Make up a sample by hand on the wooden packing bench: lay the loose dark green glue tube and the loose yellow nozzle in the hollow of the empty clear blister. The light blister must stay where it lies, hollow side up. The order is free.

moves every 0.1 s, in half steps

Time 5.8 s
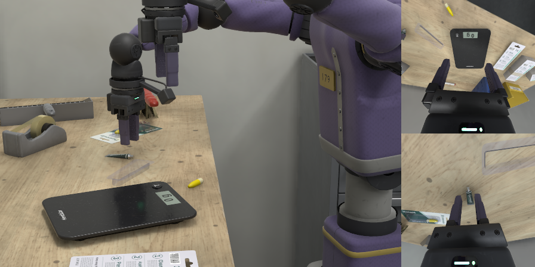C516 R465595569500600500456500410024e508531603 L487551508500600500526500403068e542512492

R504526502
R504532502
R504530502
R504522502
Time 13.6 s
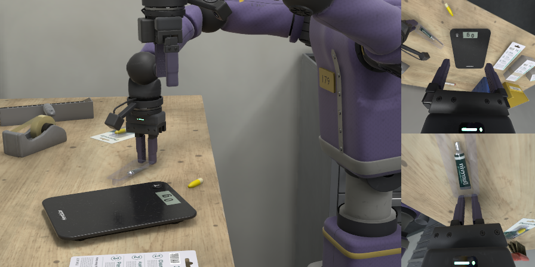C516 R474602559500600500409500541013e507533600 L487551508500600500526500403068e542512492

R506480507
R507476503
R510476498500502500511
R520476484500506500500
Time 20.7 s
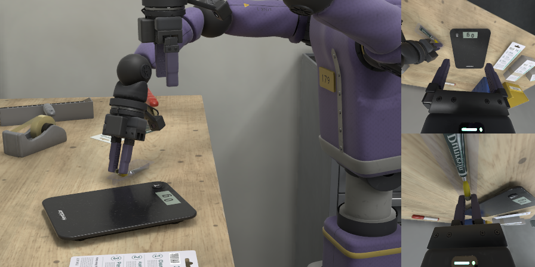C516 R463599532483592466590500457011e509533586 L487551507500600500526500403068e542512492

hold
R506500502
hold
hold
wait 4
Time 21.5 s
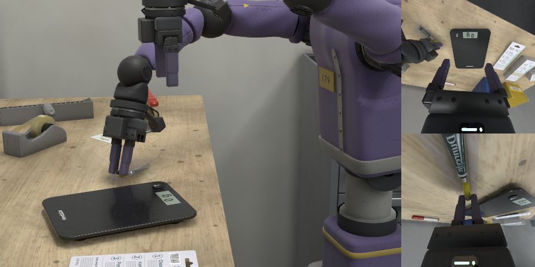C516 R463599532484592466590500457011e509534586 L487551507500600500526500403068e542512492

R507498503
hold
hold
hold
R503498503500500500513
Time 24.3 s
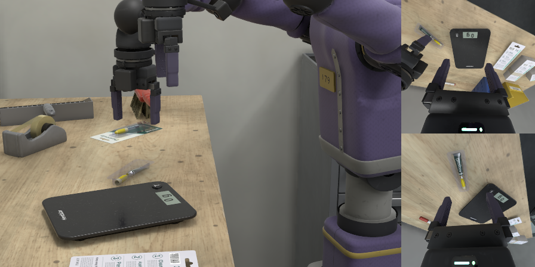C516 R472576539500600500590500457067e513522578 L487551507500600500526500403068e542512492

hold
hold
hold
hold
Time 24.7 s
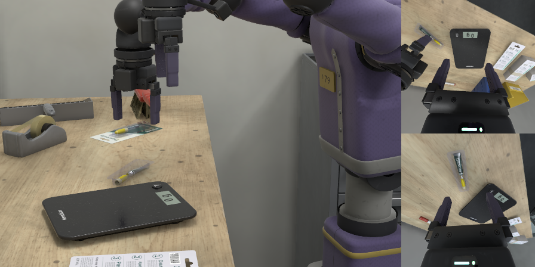C516 R472576539500600500590500457067e513522578 L487551507500600500526500403068e542512492

hold
hold
hold
hold
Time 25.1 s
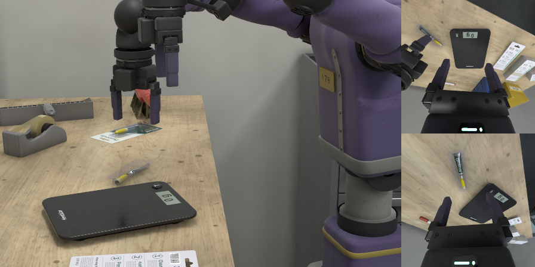C516 R472576539500600500590500457067e513522578 L487551507500600500526500403068e542512492

done
